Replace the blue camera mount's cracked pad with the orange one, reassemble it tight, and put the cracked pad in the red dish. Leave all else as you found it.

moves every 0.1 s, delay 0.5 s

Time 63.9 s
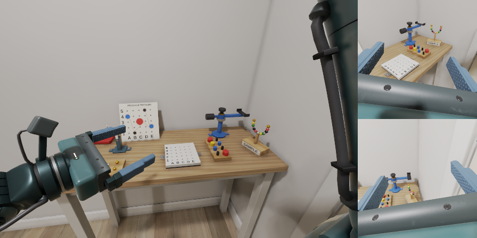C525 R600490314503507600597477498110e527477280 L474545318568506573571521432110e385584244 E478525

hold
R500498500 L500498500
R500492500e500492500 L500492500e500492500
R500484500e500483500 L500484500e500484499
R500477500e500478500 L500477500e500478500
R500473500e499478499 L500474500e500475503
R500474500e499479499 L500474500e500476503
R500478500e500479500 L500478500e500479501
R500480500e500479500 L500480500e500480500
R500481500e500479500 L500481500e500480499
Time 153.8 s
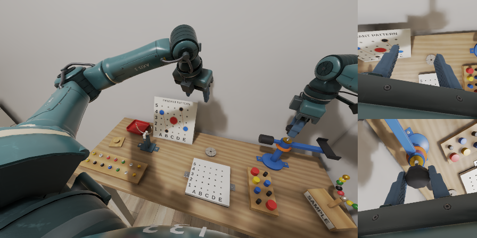C539 R595585337500600500443500418038e599533261 L516564362526587542584500446062e431542339 E533539

R500505500
R500505500
R500505500
R500505500
R500505500
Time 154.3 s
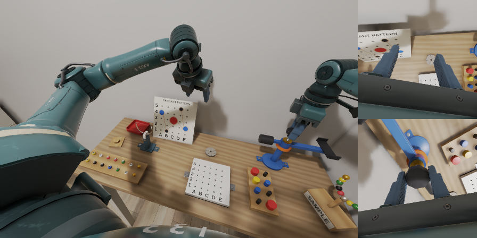C539 R596588336500600500443500418038e599534261 L516564362527587542584500446062e431542339 E533539

R500504500
hold
R500500500
hold
hold
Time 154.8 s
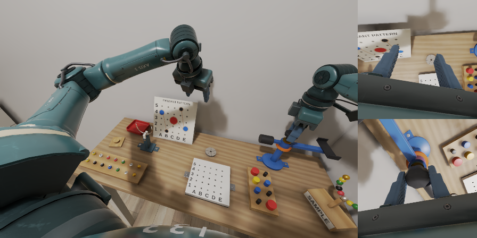C539 R596590336500600500443500418038e600536261 L516564362526587542584500446062e431542339 E533539

hold
hold
hold
R500500500500522500500
R500500500500544500500
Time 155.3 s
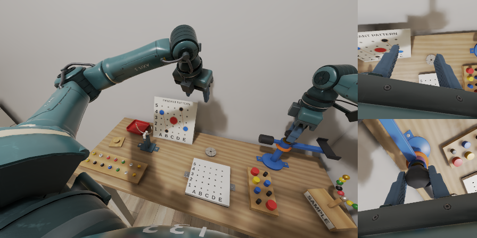C539 R596590336500600500443500418038e600536261 L516564362526587542584500446062e431542339 E533539

R500500500500553500500
R500500500500553500500e500497499
R500500500500553500500
R500500500500554500500
R500500500500554500500
R500500500500553501500e500497500
R500500500500553500500
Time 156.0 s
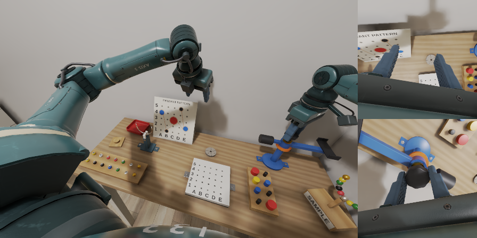C539 R596590336500600500404500474038e600536261 L516564362526587542584500446062e431542339 E533539

R500500500500553500500
R500500500500553501500
R500500500500554500500e500497498
R501500500500554500500
R501500500500553500500
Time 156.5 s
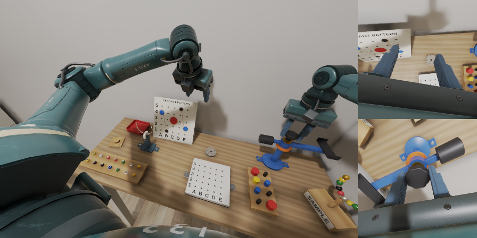C539 R596590336501600500425501566038e599535261 L516564362527587542584500446062e431542339 E533539

R501500500500553500500
R501500500500554500500e500496498
R501500499500554500500
R500500499500549500510
R500500499500529500508
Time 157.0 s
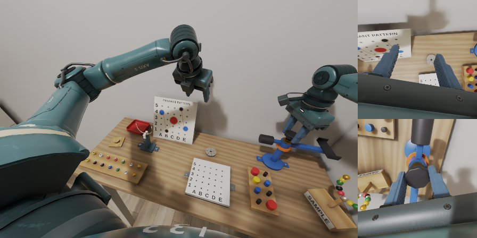C539 R596590336500600500513500599038e599534261 L516564362526587542584500446062e431542339 E533539

R500500499500506500500
R500500500500491500500
R500500501500484500500
R500500500500482500500
R499500500500482500500
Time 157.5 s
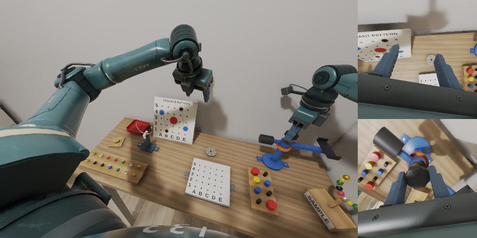C539 R596590336500600500583500556047e599534261 L516564362526587542584500446062e431542339 E533539

R500500500500482500500
R500500500500479500500e500498499
R500500500500466500500
R500500500500453500500
R500500500500446500500e500500500
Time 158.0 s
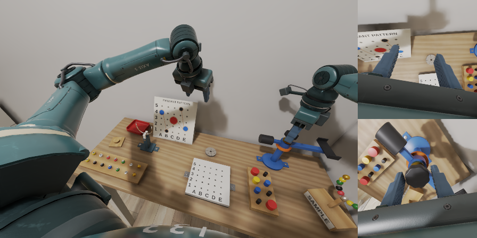C539 R596590336500600500566500575046e599534261 L516564362527587542584500446062e431542339 E533539

R500500500500445500500
R500499500500444500500
R500501500500445500500
R500500500500445500500e500499499
R500500500500444500500
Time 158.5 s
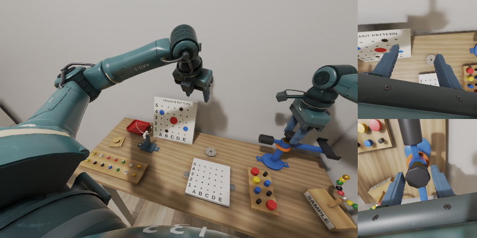C539 R596590336500600500503500600046e599534261 L516564362527587542584500446062e431542339 E533539

R500499500501444500500
R500500500500445500500
R501500500500445499500e500500499
R500501500500444500500
R500500500500445500500
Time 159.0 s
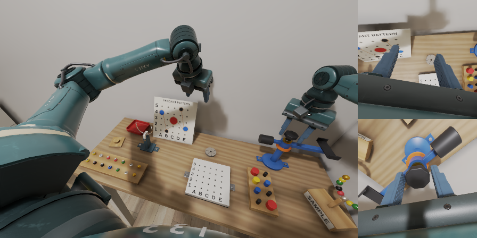C539 R596590336500600500416500554046e600535261 L516565362526587542584500446062e431542339 E533539

R500500500500445500500e500500499
R500500500500445500500
R500500500500445499500
R500501500500444499500
R500500500500445500500e500498499
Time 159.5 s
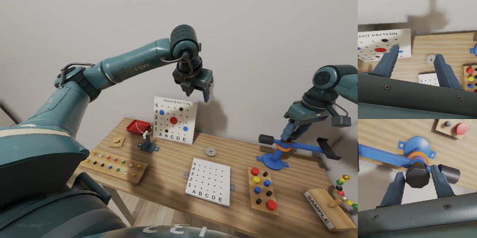C539 R596590336500600500410500457046e600536261 L516564362526587542584500446062e431542339 E533539

R500500500500445500500
R500499501501445500500
R500500500500444500500
R500500500500448500485
R500500500500465500500e500498499
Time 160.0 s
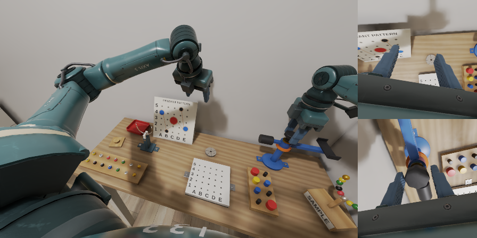C539 R596590336500600500490500400046e600536261 L516565362526587542584500446062e431542339 E533539

R500500500500487500500
R500500500500518500500
R500500500500543500500
R500500500500554500500
R500500500500556500490e500497500
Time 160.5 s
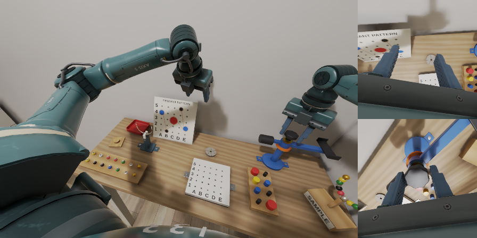C539 R596590336500600500572500431039e600537261 L516564362526587542584500446062e431542339 E533539

R500500500500557500500
R500500500500557500500
R500500500500557500500
R500500499500556501500e501497499
R500500499500556501500
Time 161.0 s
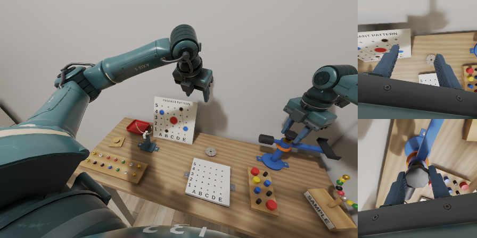C539 R596590336500600500521500402038e600537261 L516564362526587542584500446062e431542339 E533539

R500500499500556501500
R500500499500557501500
R500500499500556501500e500497501
R500500499500556501500
R500500499500557501500
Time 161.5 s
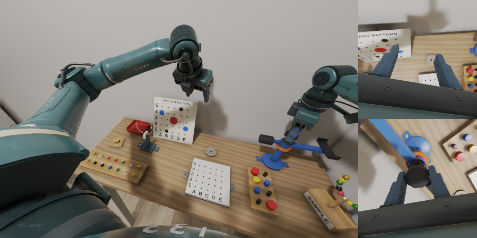C539 R596591336500600500420501441038e600536261 L516565362527587542584500446062e431542338 E533539

R500500499500557501500
R500500499500557501500e500497500
R500500499500557501500
R500500499500556501500
R500500500501556501500
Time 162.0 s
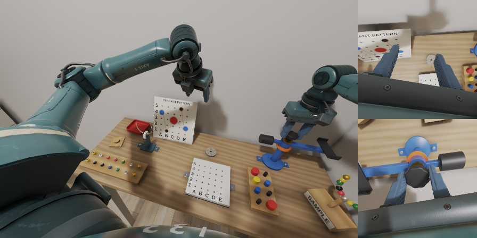C539 R596590336501600500408501539038e600535261 L516564362526587542584500446062e431542338 E533539

R500500500501557501500e501496499
R500500500501557501500
R500500500501556500500
R500500500501556500500
R500500500501553500500
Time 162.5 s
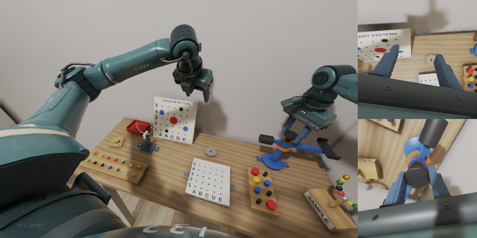C539 R596590336501600499488501599038e599535261 L516564362527587542584500446062e431542338 E533539

R500500500501534500500
hold
R500500500500502500500
hold
hold
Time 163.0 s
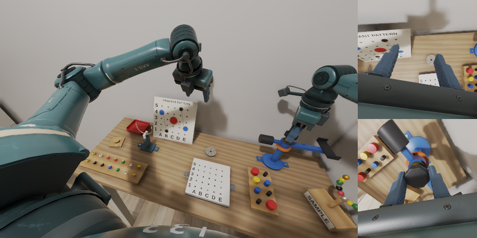C539 R596591336500600500578500562038e599534261 L516564362526587542584500446062e431542339 E533539

R500500500500498500510
R500500500500492500508e500497498
R500500500501474500500
R500499500501455500500
R500500500500447500500
R500500500500445499500e499498502
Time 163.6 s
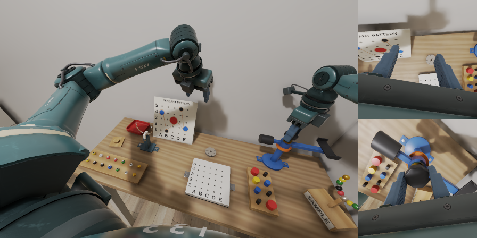C539 R596591336500600500585500553038e599534261 L516564362526587542584500446062e431542339 E533539

R500500500500445499500
R500499500500444500500
R500501500500445500500
R500500500500445500500
R500500500500445500500e500500499
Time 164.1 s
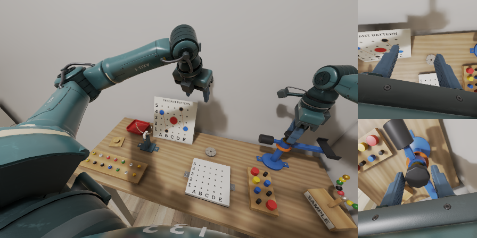C539 R596591336500600500534500594046e600534261 L516564362526587542584500446062e431542339 E533539

R500500500500445500500
R500500500500445499500
R500500500500444499500e500499499
R500500500500445500500
R500500500500445500500
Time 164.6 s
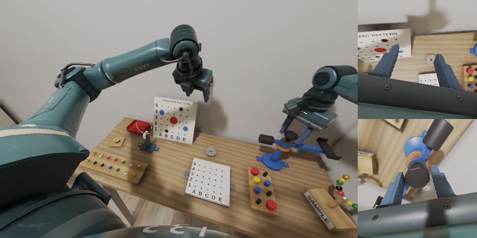C539 R596590336500600500437500578046e600535261 L516564362527587542584500446062e431542339 E533539

R500500500500445500500
R500500500500445500500e500499499
R500500500500445500500
R500500500500444499500
R500501500500444499500
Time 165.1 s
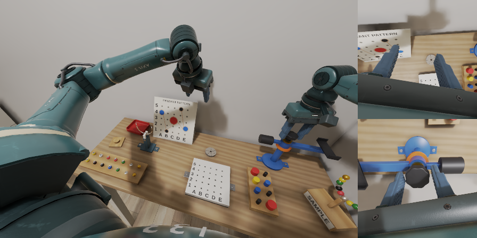C539 R596590336500600500401500487046e600536261 L516565362527587542584500446062e431542339 E533539

R500500500500445500500e500499499
R500499500500446500500
R500499500500448500484
R500501500500464500500
R500500500500487500500
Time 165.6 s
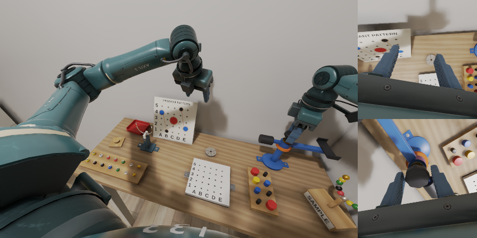C539 R596591336500600500460500408046e600537261 L516565362527587542584500446062e431542339 E533539

R500500500500518500500
R500500500500543500500e500497499
R500500500500555500500
R500500500500557500500
R500500500500557500500
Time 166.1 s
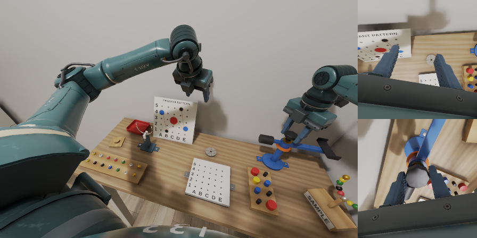C539 R596590336500600500539500408038e600537261 L516565362526587542584500446062e431542339 E533539

R500500500500557500500e500498499
R500500500500557500500
R500500500500556500500
R500500500500556500500e500499499
R500500500500556501500
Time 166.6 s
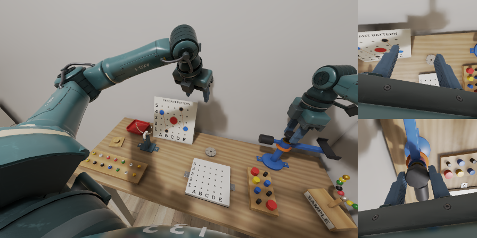C539 R596590336500600500459500409038e600537261 L516564362526587542584500446062e431542339 E533539

R500500500500557500500e500498499
R500500500500557500500
R500500500500556501500e500497499
R500500500500556500500
R500500500500557500500
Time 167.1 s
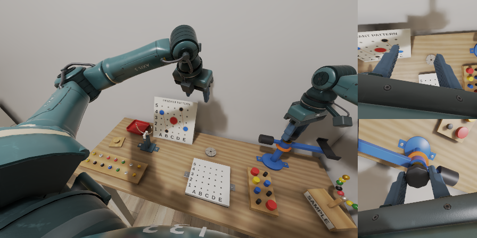C539 R596590336500600500401500489038e599536261 L516565362526587542584500446062e431542339 E533539

R500500500500557501500e500498500
R500500500500556500500
R500500500500556500500
R500500500501557500500
R500500500500557500500e500497499
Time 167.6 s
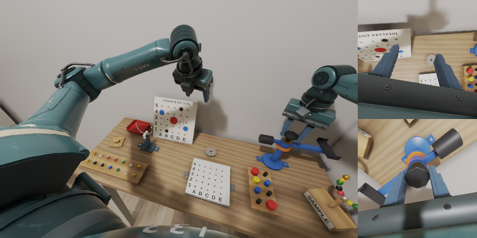C539 R596590336501600500441501580038e599535261 L516564362526587542584500446062e431542339 E533539

R500500500500556500500
R500500500500552500500
R500500500500534500500
hold
hold
